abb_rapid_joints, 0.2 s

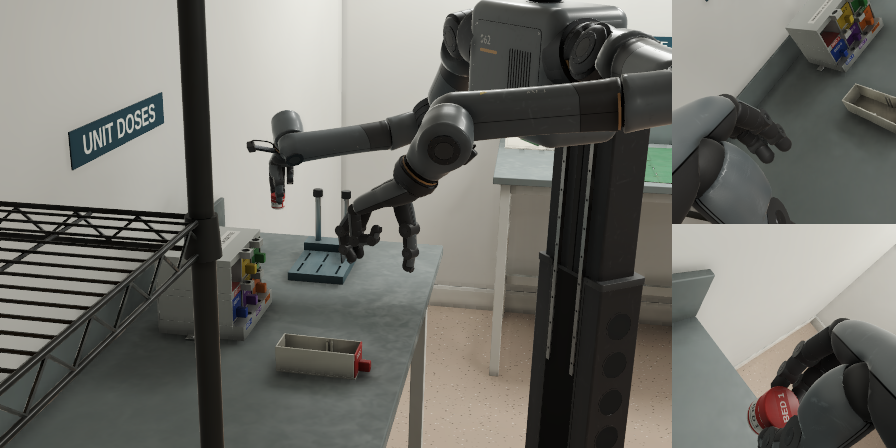R joints -12 39 11 88 4 -86 95, 345 -657 126, 0 1 -100, -26 -97 -1, 28, tips 17 23 123, 26 69 124, 6 66 125, -13 41 58. L joints 26 89 -33 117 101 -48 -26, 522 290 310, 0 1 -100, -58 81 1, 72, tips 17 -2 124, 28 -91 125, 6 -91 124, -13 -40 66. Torso joints 883. Base. Camera 1075 1403 771, -38 -87 -31, -92 40 0
T_ROB_R: MoveAbsJ [-11.7,38.9,10.6,87.6,4.1,-86.1,95.0], vmax, fine, tool0;
T_ROB_R: g_MoveTo 28.3;
T_ROB_R: Set_thumb [16.7,22.9,123.5];
T_ROB_R: Set_index [25.6,69.3,124.4];
T_ROB_R: Set_middle [5.6,66.3,124.7];
T_ROB_R: Set_ring [-13.4,41.1,58.2];
T_ROB_L: MoveAbsJ [26.2,88.7,-32.9,117.2,101.5,-48.4,-25.7], vmax, fine, tool0;
T_ROB_L: g_MoveTo 72.2;
T_ROB_L: Set_thumb [16.7,-2.3,123.8];
T_ROB_L: Set_index [27.6,-90.8,125.0];
T_ROB_L: Set_middle [5.6,-91.1,124.1];
T_ROB_L: Set_ring [-13.1,-40.1,66.4];
Set_torso [883.0];
Set_base [0.0,0.0,0.0];

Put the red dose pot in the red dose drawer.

T_ROB_R: MoveAbsJ [-11.8,39.2,11.1,88.5,4.4,-87.2,94.5], vmax, fine, tool0;
T_ROB_R: g_MoveTo 13.7;
T_ROB_R: Set_thumb [18.5,32.6,121.6];
T_ROB_R: Set_index [25.6,64.3,123.5];
T_ROB_R: Set_middle [5.6,62.0,123.7];
T_ROB_R: Set_ring [-13.4,42.1,56.2];
T_ROB_L: g_MoveTo 72.3;
T_ROB_L: Set_thumb [16.7,-2.4,123.8];
T_ROB_L: Set_index [27.8,-91.2,125.0];
T_ROB_L: Set_middle [5.6,-91.2,124.0];
T_ROB_L: Set_ring [-13.2,-40.2,66.1];
